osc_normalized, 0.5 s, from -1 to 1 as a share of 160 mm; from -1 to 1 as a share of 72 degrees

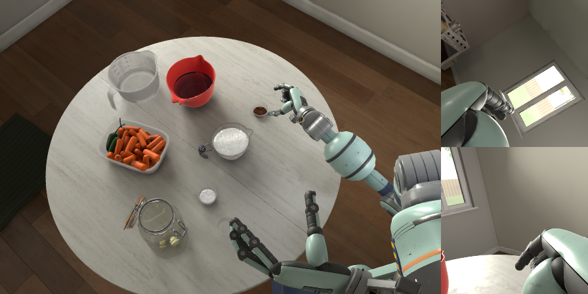R 317 -677 140, 68 -37 -64, -27 -93 25, 51, tips 15 2 124, 15 92 125, 6 44 74, -10 40 66. L 404 -66 731, 31 -95 6, -95 -31 3, 96, tips 15 12 123, 21 -106 124, 4 -106 125, -13 -107 122. Camera 454 151 1324, 4 -49 -87, -100 3 -6

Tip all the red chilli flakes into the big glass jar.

[-0.060, -0.096, -0.248, 0.197, 0.011, -0.175, -0.07, 0.000, 0.000, 0.000, 0.000, 0.000, 0.000, 0.000, 0.000, 0.000, 0.000, 0.000, 0.000, 0.000, 0.000, 0.000, 0.000, 0.000, 0.000, -1.00, 0.000, 0.000, 0.000, 0.000, 0.000, 0.000, 0.000, 0.000, 0.000, 0.000, 0.000, 0.000]
